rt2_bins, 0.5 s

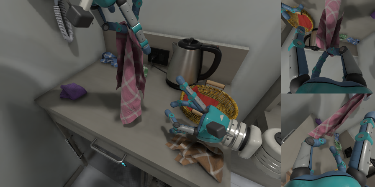R 407 -10 269, 40 91 -8, 92 -40 1, 17, tips 0 -16 121, 95 0 109, 0 15 121, -92 0 112. L 449 112 452, 53 -14 -84, -53 72 -45, 0, tips 0 7 120, 76 0 122, 0 -6 119, -75 0 121. Base. Head 13 41. Camera 158 18 532, 73 16 -66, 22 -98 0

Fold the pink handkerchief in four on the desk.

0 142 143 123 144 121 117 206 128 125 129 129 128 128 128 132 129 128 128 128 128 128 128 129 129 164 255 128 128 128 128 128 128 128 128 128 128 128 128 128 128 128 128 128
